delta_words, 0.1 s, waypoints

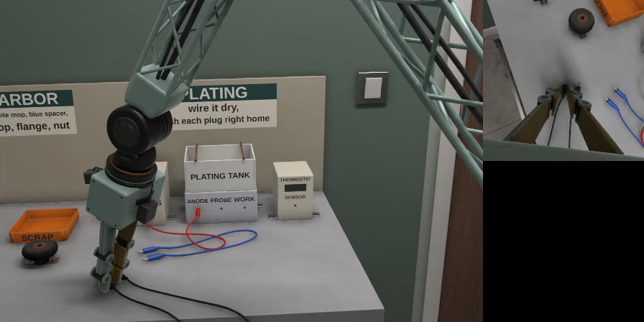R -274 553 950, -29 95 15, 46 0 89, 24. Base. Camera 584, -1 32 95, 100 2 0

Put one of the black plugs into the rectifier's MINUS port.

R down 3 tipaway 0 B500500500
